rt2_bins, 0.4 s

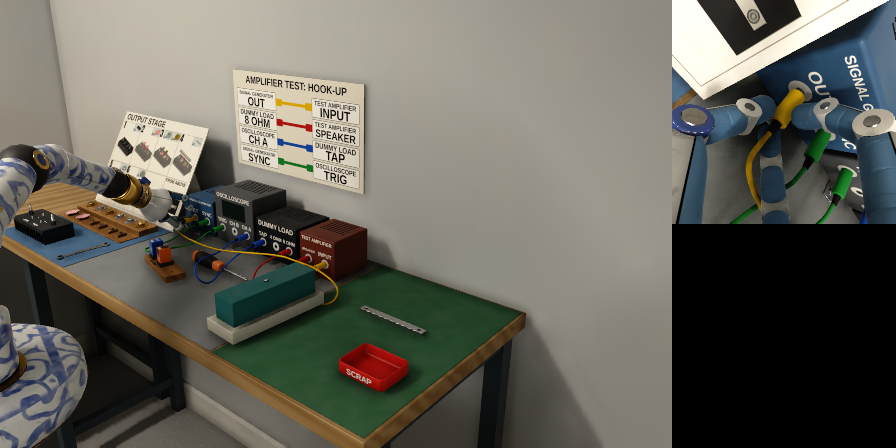R 618 568 45, 77 22 -60, 52 -76 40, 17, tips 0 -15 145, 9 10 141, -21 -2 146. Base. Camera 83 -1009 631, 51 79 -35, 84 -55 -1

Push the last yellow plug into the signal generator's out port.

0 122 127 127 128 128 128 225 128 125 129 131 128 130 128 132 128 128 128 128
